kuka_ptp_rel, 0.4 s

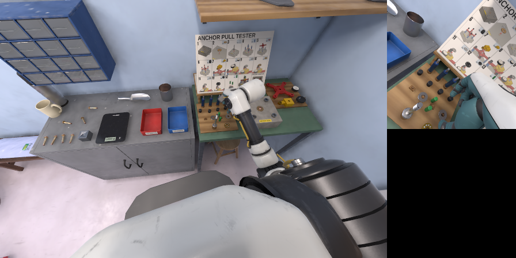R joints 5 25 120 18 -86 14, 448 -325 990, 0 -1 -100, 100 -5 0, 32, tips 16 14 124, 15 79 125, 6 44 74, -10 40 66, -21 39 60. Torso joints 442. Base. Camera 57 -26 1530, 50 -16 -85, -30 -95 0

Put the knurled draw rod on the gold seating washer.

PTP_REL {A1 -0.23, A2 -10.00, A3 2.03, A4 -9.57, A5 -2.97, A6 -2.31}
GRIP(32.6)
